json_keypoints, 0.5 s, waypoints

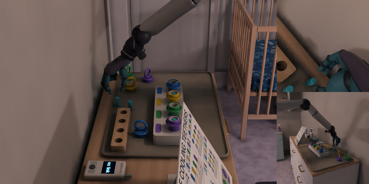R 780 -26 81, 0 0 -100, 97 26 0, 31, tips 15 24 125, 23 69 125, 6 70 126, -10 40 66, -21 39 60. Base. Camera 665 1368 839, 2 -87 -48, -100 0 -4
{"arm": {"points": [780.2, -26.3, 201.2, 756.0, -32.4, 81.1, 804.9, -19.4, 81.3], "thumb": [15.3, 23.7, 124.7], "index": [23.5, 69.0, 125.2], "middle": [6.3, 69.6, 125.6], "ring": [-10.2, 40.0, 66.1], "little": [-21.1, 38.8, 59.5]}, "base": [0.0, 0.0, 0.000]}

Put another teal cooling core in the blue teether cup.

{"arm": {"points": [779.5, -23.1, 172.2, 754.9, -30.3, 52.3, 803.9, -17.2, 52.1], "thumb": [15.4, 23.7, 124.2], "index": [23.4, 69.0, 125.2], "middle": [6.3, 69.9, 125.2], "ring": [-10.3, 40.0, 65.8], "little": [-20.7, 38.8, 59.5]}, "base": [-0.1, 0.1, 0.000]}
